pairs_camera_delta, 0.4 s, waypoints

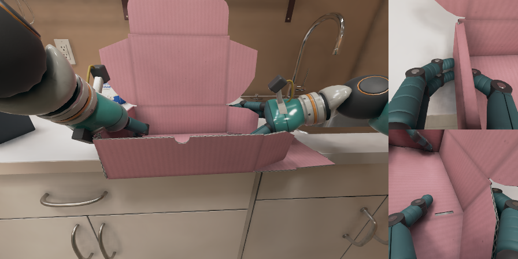R 78 -5 342, -87 20 45, 21 -67 71, 67, tips 0 -42 145, 12 44 147, -12 41 147. L -148 12 320, 2 30 95, 100 1 -2, 3, tips 0 17 143, 12 -4 144, -12 -3 145. Base. Head -3 24. Camera 1071, 0 -92 -40

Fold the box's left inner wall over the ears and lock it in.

R: position x=+1 y=+13 z=+9 rotation rx=-6.5 ry=-0.5 rz=+1.6 grip=+1 thumb thumb_x=+0 thumb_y=-1 thumb_z=+0 index index_x=+0 index_y=-4 index_z=+0 middle middle_x=+0 middle_y=+0 middle_z=+0 | L: position x=+3 y=+6 z=+1 rotation rx=-1.5 ry=+0.1 rz=-0.1 grip=-3 thumb thumb_x=+0 thumb_y=-23 thumb_z=-12 index index_x=+0 index_y=+18 index_z=-10 middle middle_x=+0 middle_y=+21 middle_z=-11 | base forward=+0 left=+0 turn_left=+0.0
